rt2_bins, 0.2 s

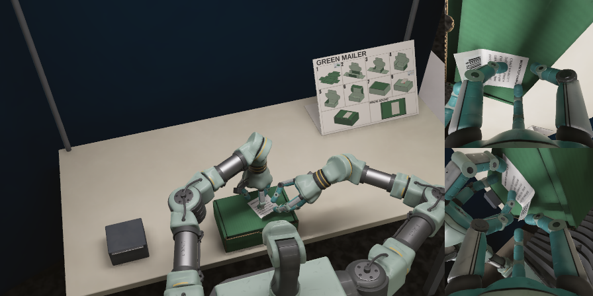R 459 -153 134, 10 80 -59, -90 -18 -41, 24, tips 0 -20 147, 17 11 146, -18 10 147. L 536 -109 98, 1 -1 -100, 51 86 0, 45, tips 0 31 147, 27 -15 148, -25 -16 147. Base. Camera -491 229 1409, 69 -16 -70, -26 -96 -4

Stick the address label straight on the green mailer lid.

0 129 128 127 126 139 133 212 128 128 128 128 128 128 128 128 128 128 128 128 128 128 128 169 128 127 128 127 128 128 128 129 128 128 128 128
